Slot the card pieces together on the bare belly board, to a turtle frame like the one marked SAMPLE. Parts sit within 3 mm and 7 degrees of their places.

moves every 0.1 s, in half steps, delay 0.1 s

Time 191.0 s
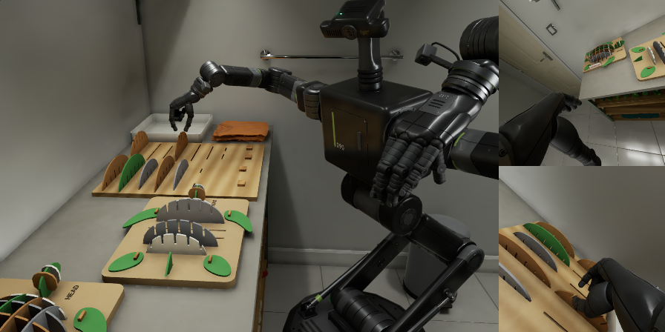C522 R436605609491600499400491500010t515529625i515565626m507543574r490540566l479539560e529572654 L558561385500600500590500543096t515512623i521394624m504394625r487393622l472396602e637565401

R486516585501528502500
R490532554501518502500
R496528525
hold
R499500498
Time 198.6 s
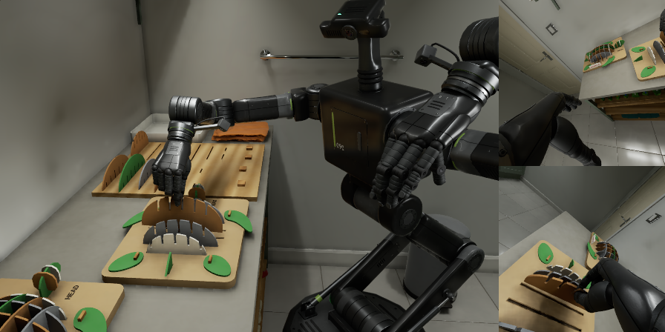C522 R456608467494600492484491402000t515539624i516554626m507543569r490541561l479541555e474583569 L557562385500600500590500543096t515512623i521394624m504394625r487393622l472396602e637565401

hold
hold
hold
hold
hold
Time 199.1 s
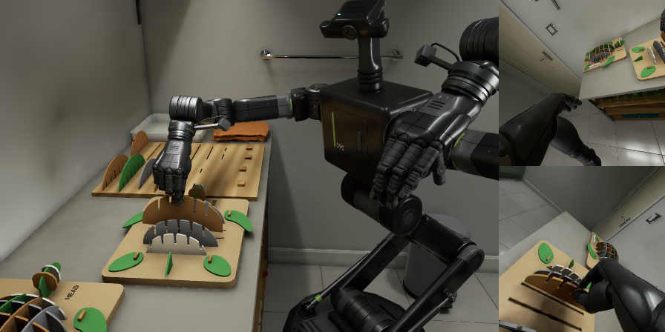C522 R456608468494600492484491402000t515539624i516554626m507543569r490541561l479541555e474583569 L557562385500600500590500543096t515512623i521394624m504394625r487393622l472396602e637565401

R497506502500498497500
R494514502501498494500
R496518501502498496500
R498516501
R501512502
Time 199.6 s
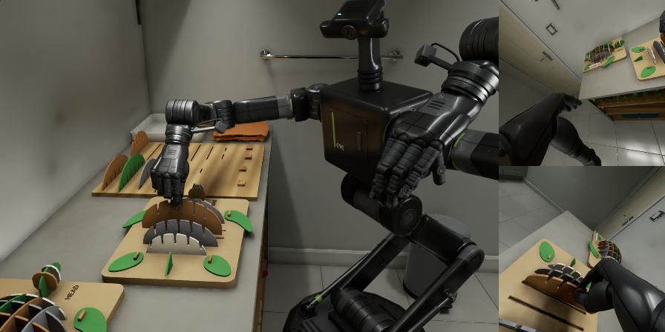C522 R456611467497600493485493401000t515539624i516554626m507543569r490541561l479541555e474585569 L557562385500600500590500543096t515512623i521394624m504394625r487393622l472396602e637565401

R500510503
R500510503
R502510503
R507508502
hold
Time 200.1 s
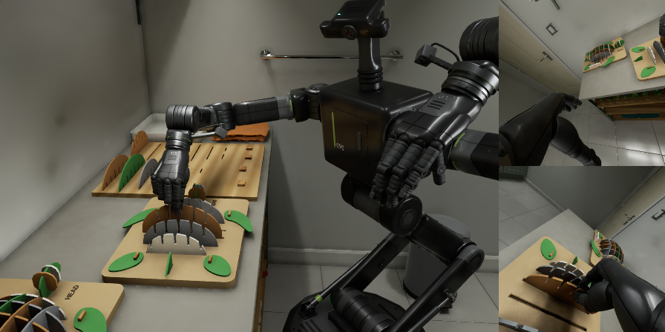C522 R456614467496600493485493401000t515539624i516554626m507543569r490541561l479541555e475587569 L557562385500600500590500543096t515512623i521394624m504394625r487393622l472396602e637565401

R501506502499500496500
R497510502498500491500
R495514504498500491500
R495512504
R497508502
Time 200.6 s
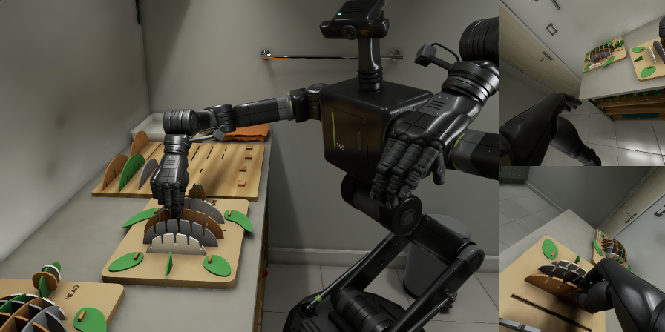C522 R456617467501600493484493401000t515539624i516554626m507543569r490541561l479541555e475588569 L557562385500600500590500543096t515512623i521394624m504394625r487393622l472396602e637565401

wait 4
Rt500502499i500498499
Rt500499500i500499500
Ri500501500
Rt500498500i500502500
Rt500498500i500503500
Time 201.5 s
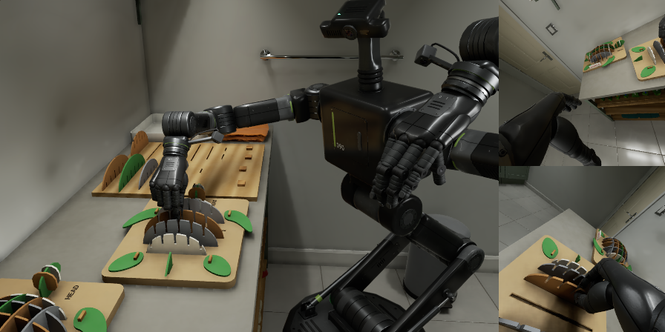C522 R455618467501600493484493401000t515537624i516555626m507543569r490541561l479541555e475589569 L557562385500600500590500543096t515512623i521394624m504394625r487393622l472396602e637565401

R502490503499500498500t500497500i499503500
R502468503t500492500i499509500m500500502r500500502l500500501
R497444510500502500500t500493500l500499503e496466501
R486438538500510500500m500499503r500499503l500498503
R473448572500520500500m500500502r500500502l500499503
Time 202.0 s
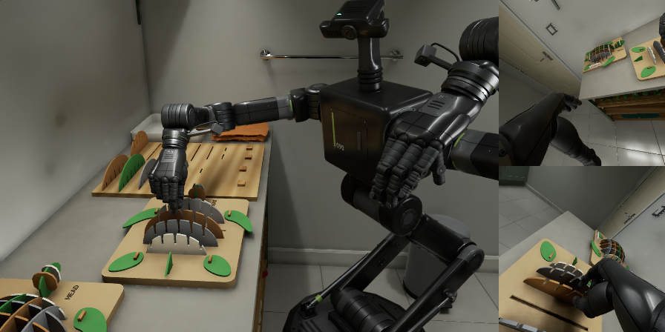C522 R455611468501600493483493402008t515530624i515563626m507543571r490541563l478540557e475586569 L557562385500600500590500543096t515512623i521394624m504394625r487393622l472396602e637565401

R465470600500528500500m499500502r500500502
R459486612500530500500m499500502r500500502
R458496618500532500500m500500502
R457498616500532500500e516494595
R458496615501532502500
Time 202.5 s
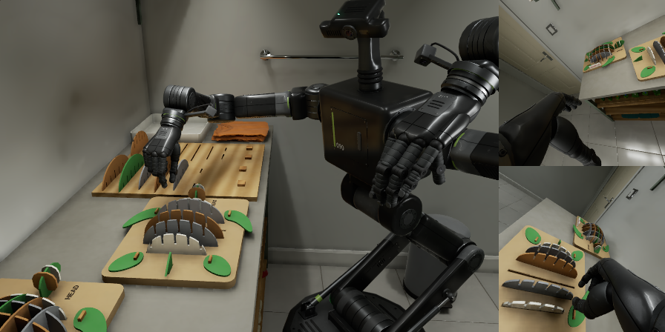C522 R444606496499600492458492410010t515529624i515565626m506543574r490540566l478539559e476584593 L557562385500600500590500543096t515512623i521394624m504394625r487393622l472396602e637565401

R457496616501532502500
R457498616500532500500
R457498616502534499500
R458498618502534499500
R458496615501532502500
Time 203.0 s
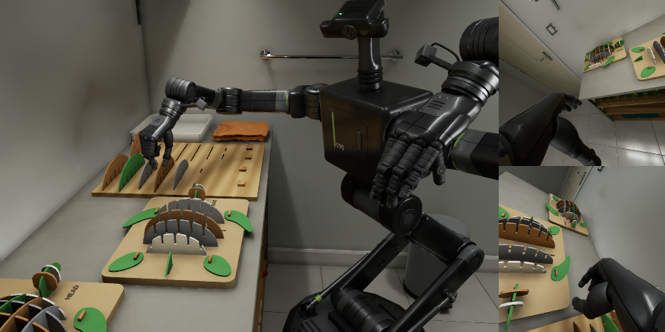C522 R433606524497600493434493425010t515529624i515565626m507543574r490540566l478539559e483583613 L557562385500600500590500543096t515512623i521394624m504394625r487393622l472396602e637565401

R457498616501532502500e539490566
R457498616500532500500e537484560
R455496618500534500500e537488554
R457500616500534500500
R458496615501532502500
